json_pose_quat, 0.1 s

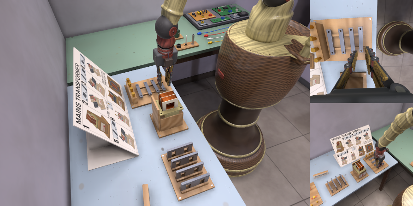R 509 30 77, 3 -10 -99, -99 -10 -2, 25. Base. Camera 669 705 680, -11 -67 -73, -97 22 -6
{"arm": {"position": [0.509, 0.030, 0.077], "rotation": [0.027, 0.740, -0.670, 0.044], "gripper": 0.025}, "base": [0.000, 0.000, 0.000]}

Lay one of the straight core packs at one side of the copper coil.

{"arm": {"position": [0.505, 0.030, 0.073], "rotation": [-0.006, 0.738, -0.671, 0.076]}}
